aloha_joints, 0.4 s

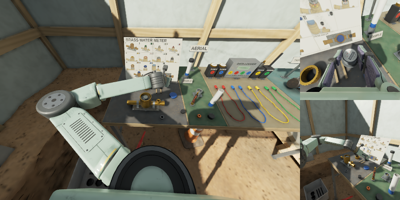R joints -63 95 89 129 132 53 -62, 783 -81 88, 76 -29 -58, -36 -93 0, 42. Torso joints 618. Camera 233 3 521, 65 3 -76, 4 -100 0
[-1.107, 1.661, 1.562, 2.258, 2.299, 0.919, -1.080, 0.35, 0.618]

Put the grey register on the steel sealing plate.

[-1.467, 1.770, 1.455, 2.418, 1.957, 0.692, -0.765, 0.31, 0.619]
